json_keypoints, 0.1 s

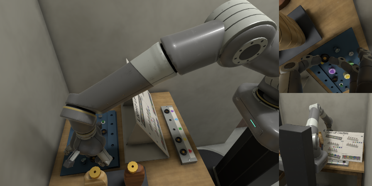R 735 170 873, 5 -2 -100, 92 -38 5, 20, tips 0 -24 158, 30 104 172, 0 19 160, -30 104 172. Base. Camera 561 451 1451, 2 -77 -64, -100 -5 4
{"arm": {"points": [729.2, 173.1, 992.4, 716.0, 178.1, 871.5, 753.3, 162.7, 873.6], "thumb": [0.0, -24.3, 157.9], "index": [30.3, 103.7, 171.9], "middle": [0.0, 19.4, 160.5], "ring": [-30.3, 103.8, 171.5]}, "base": [0.0, 0.0, 0.000]}

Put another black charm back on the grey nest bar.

{"arm": {"points": [723.1, 167.7, 1015.2, 716.8, 170.3, 894.7, 739.9, 159.0, 896.0], "thumb": [0.0, -21.3, 156.8], "index": [30.3, 104.2, 172.3], "middle": [0.0, 14.7, 158.7], "ring": [-30.3, 104.3, 171.5]}}
